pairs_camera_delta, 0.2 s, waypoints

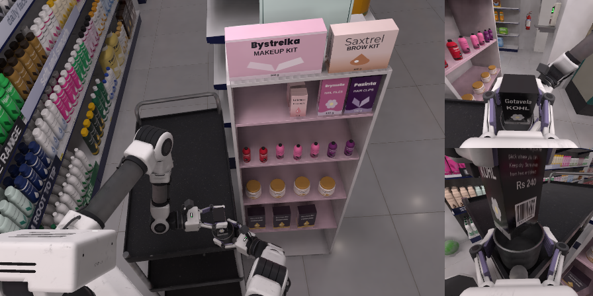R 1 316 1328, -80 -26 55, 56 -67 49, 80. L 0 244 1239, 99 -4 16, 14 75 -65, 53. Camera 2107, -10 -64 -76

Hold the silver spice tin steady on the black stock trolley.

R: position x=+0 y=+0 z=+0 rotation rx=-0.2 ry=+0.0 rz=+0.1 grip=-9 | L: position x=+1 y=+0 z=+0 grip=-13
